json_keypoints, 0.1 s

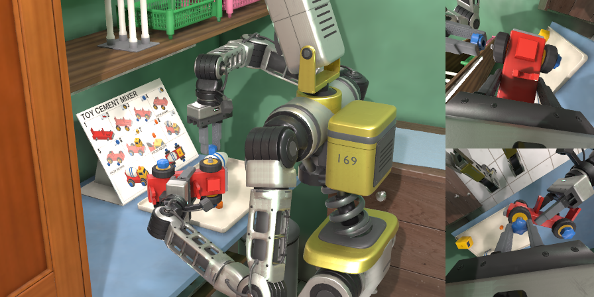R 308 44 273, 1 0 -100, 29 96 0, 29. L 343 86 178, 26 -97 0, 0 0 -100, 70. Base. Camera -505 1361 913, 47 -79 -38, -86 -50 -1
{"right": {"points": [307.6, 43.6, 392.9, 301.4, 20.3, 272.8, 315.5, 67.1, 273.0]}, "left": {"points": [312.4, 201.8, 177.8, 343.4, 85.9, 132.7, 343.1, 85.7, 222.4]}, "base": [0.0, 0.0, 0.000]}

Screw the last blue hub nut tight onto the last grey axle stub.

{"right": {"points": [307.8, 43.1, 391.5, 305.8, 33.6, 271.5, 311.6, 52.8, 271.5]}, "left": {"points": [312.2, 201.8, 178.5, 343.4, 85.9, 138.6, 342.9, 85.7, 218.3]}, "base": [0.0, 0.1, 0.000]}
